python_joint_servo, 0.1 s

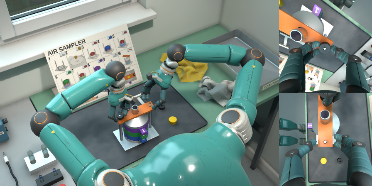R joints 97 81 -57 120 116 -69 61, 426 -124 176, 0 50 -86, 100 0 0, 46, tips 0 -33 145, 12 30 146, -12 31 146. L joints 112 43 -61 105 -81 102 -156, 430 19 172, 1 -1 -100, -44 90 -1, 27, tips 0 22 145, 12 -23 147, -12 -22 146. Torso joints 414. Base. Camera -433 431 1222, 62 -36 -70, -52 -85 -1
right.servo_j([1.688, 1.420, -0.995, 2.098, 2.027, -1.205, 1.067])
right.gripper.move(0.046)
right.move_thumb(0.000, -0.033, 0.145)
right.move_index(0.012, 0.030, 0.146)
right.move_middle(-0.012, 0.031, 0.146)
left.servo_j([1.956, 0.752, -1.065, 1.830, -1.415, 1.773, -2.720])
left.gripper.move(0.027)
left.move_thumb(0.000, 0.022, 0.145)
left.move_index(0.012, -0.023, 0.147)
left.move_middle(-0.012, -0.022, 0.146)
torso.move(0.414)
base.move(0.000, 0.000, 0.000)

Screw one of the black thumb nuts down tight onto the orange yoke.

right.servo_j([1.731, 1.351, -0.972, 1.970, 2.099, -1.383, 0.844])
right.gripper.move(0.031)
right.move_thumb(0.000, -0.022, 0.143)
right.move_index(0.012, 0.022, 0.145)
right.move_middle(-0.012, 0.023, 0.145)
left.servo_j([1.942, 0.766, -1.053, 1.830, -1.402, 1.756, -2.664])
left.gripper.move(0.044)
left.move_thumb(0.000, 0.035, 0.145)
left.move_index(0.012, -0.035, 0.147)
left.move_middle(-0.012, -0.035, 0.146)
